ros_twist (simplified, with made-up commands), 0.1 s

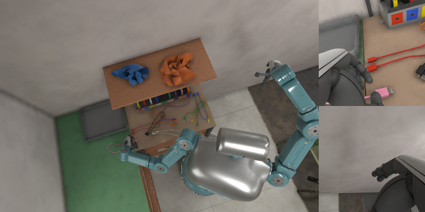R 472 -23 654, 0 0 -100, 100 0 0, 96, tips 15 -12 123, 21 106 124, 4 106 125. L -39 629 26, 30 -29 -91, -58 -81 7, 10, tips 18 -29 106, 18 -65 108, 6 -44 73. Base. Camera -167 205 1653, 27 21 -94, 39 -92 -9

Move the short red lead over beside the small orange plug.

right_twist: {linear: {x: 0.000, y: 0.000, z: 0.000}, angular: {x: 0.00, y: 0.00, z: 0.00}}
right_gripper: {position: 0.096}
right_thumb: {thumb_x: 0.000, thumb_y: 0.000, thumb_z: 0.000}
right_index: {index_x: 0.000, index_y: 0.000, index_z: 0.000}
right_middle: {middle_x: 0.000, middle_y: 0.000, middle_z: 0.000}
left_twist: {linear: {x: -0.012, y: 0.006, z: 0.017}, angular: {x: 0.00, y: 0.00, z: 0.00}}
left_gripper: {position: 0.010}
left_thumb: {thumb_x: 0.000, thumb_y: 0.000, thumb_z: 0.000}
left_index: {index_x: 0.000, index_y: 0.000, index_z: 0.000}
left_middle: {middle_x: 0.000, middle_y: 0.000, middle_z: 0.000}
cmd_vel: {linear: {x: 0.000, y: 0.000}, angular: {z: 0.00}}
